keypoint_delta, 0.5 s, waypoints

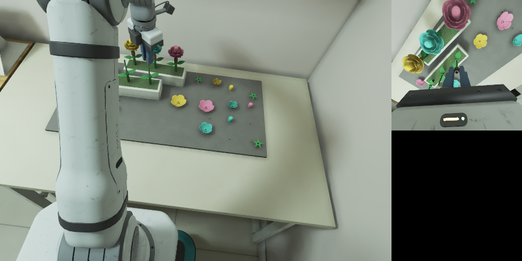R -112 558 630, 0 100 0, 69 0 -72, 13. Base. Camera 738, 7 84 54, 100 -8 0

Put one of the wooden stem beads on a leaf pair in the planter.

R500509500503500497497500503 B500500500
